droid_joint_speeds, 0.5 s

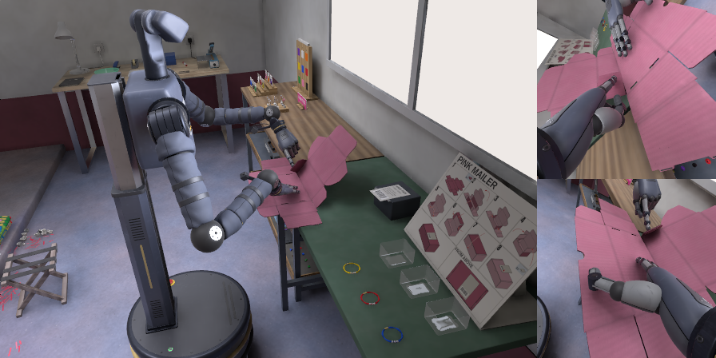R joints 9 35 -39 116 42 -57 -5, 402 -73 759, -2 13 -99, 63 77 8, 93, tips 93 42 85, 27 144 97, 4 156 98, -19 152 88, -40 124 84. L joints 28 43 -34 94 77 -63 -71, 535 203 805, 32 -1 -95, -4 100 -3, 0, tips 25 -84 87, 30 -147 92, 5 -40 64, -9 -38 58, -21 -38 54. Torso joints 683. Base. Camera 132 -1385 1601, 16 87 -47, 98 -21 -6

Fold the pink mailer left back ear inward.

[0.03, 0.02, 0.02, 0.11, 0.01, -0.10, 0.07, 0.11, 0.000, 0.000, 0.000, 0.000, 0.000, 0.000, -0.002, -0.002, 0.000, 0.003, -0.018, 0.022, 0.000, 0.000, 0.000, 0.14, -0.08, -0.11, 0.02, -0.16, -0.16, 0.27, 1.00, 0.000, 0.000, 0.000, -0.021, -0.003, -0.003, 0.000, 0.000, 0.000, 0.000, 0.000, 0.000, 0.000, 0.000, 0.000, 0.000, 0.000, 0.000, 0.000]
